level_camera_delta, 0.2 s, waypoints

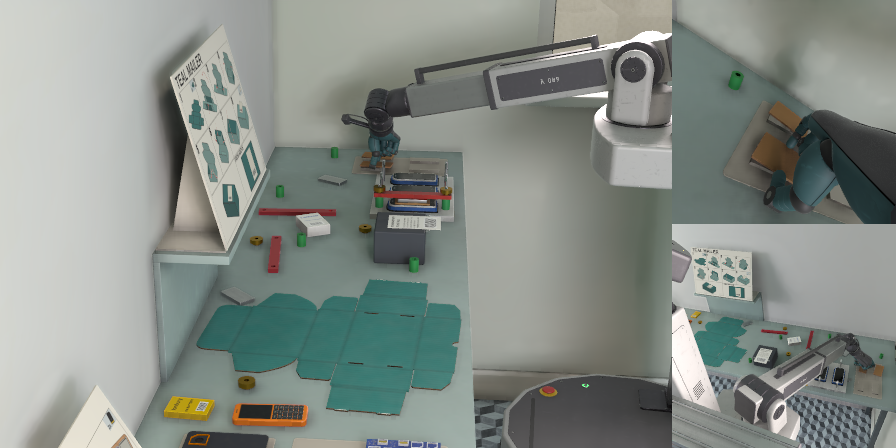R 109 930 2792, -7 100 2, 25 0 97, 15, tips 17 22 105, 17 73 105, 7 32 72, -8 28 67, -17 30 58. Base. Camera 941, 0 37 93, 100 0 0

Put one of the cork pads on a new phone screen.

R500494500500500500485t500507498i501493497m500500498r500500499l500501500 B500500500
